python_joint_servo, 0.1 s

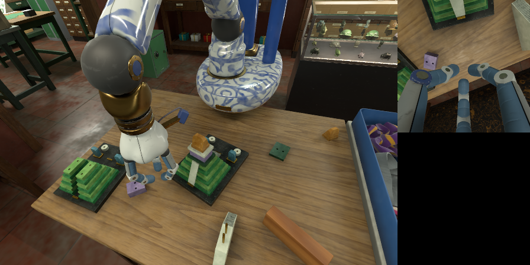R joints 7 41 9 82 -7 58 -27, 594 -10 967, -2 0 -100, 86 51 -1, 17, tips 0 -17 147, 14 8 146, -15 8 146. Torso joints 571. Base. Camera 777 189 1318, -65 -31 -69, -37 93 -7
arm.servo_j([0.120, 0.714, 0.156, 1.437, -0.121, 1.017, -0.469])
arm.gripper.move(0.017)
arm.move_thumb(0.000, -0.017, 0.147)
arm.move_index(0.014, 0.008, 0.146)
arm.move_middle(-0.015, 0.008, 0.146)
torso.move(0.571)
base.move(0.000, 0.000, 0.000)

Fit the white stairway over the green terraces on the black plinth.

arm.servo_j([-0.022, 0.758, 0.117, 1.354, -0.088, 1.050, -0.190])
arm.gripper.move(0.018)
